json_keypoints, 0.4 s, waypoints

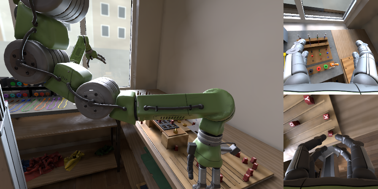R 368 -480 61, 1 1 -100, -66 -75 -1, 22, tips 18 -18 147, 18 19 147, -18 18 147, -18 -18 147. L 498 571 353, 59 52 -62, 78 -57 26, 126, tips 18 74 147, 18 -74 147, -18 -74 147, -18 74 147. Base. Camera 3 -591 425, 65 71 -27, 75 -66 5
{"right": {"points": [366.5, -480.6, 181.4, 381.4, -464.2, 61.7, 353.8, -495.3, 61.2], "thumb": [18.4, -18.5, 147.0], "index": [18.4, 19.1, 146.8], "middle": [-18.4, 17.9, 146.8], "ring": [-18.4, -18.0, 146.7]}, "left": {"points": [427.9, 508.1, 426.7, 555.3, 528.9, 371.5, 441.7, 612.6, 333.9], "thumb": [18.4, 74.0, 146.6], "index": [18.4, -74.1, 146.5], "middle": [-18.4, -74.1, 146.5], "ring": [-18.4, 74.1, 146.5]}, "base": [0.0, 0.0, 0.000]}

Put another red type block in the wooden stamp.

{"right": {"points": [365.4, -479.7, 173.0, 380.3, -463.9, 53.1, 352.6, -495.1, 52.9], "index": [18.4, 18.9, 146.1], "middle": [-18.4, 18.2, 146.9], "ring": [-18.4, -17.7, 146.8]}, "left": {"points": [427.7, 508.5, 426.4, 555.2, 529.3, 371.3, 441.5, 613.0, 333.6]}, "base": [-0.1, 0.0, 0.000]}
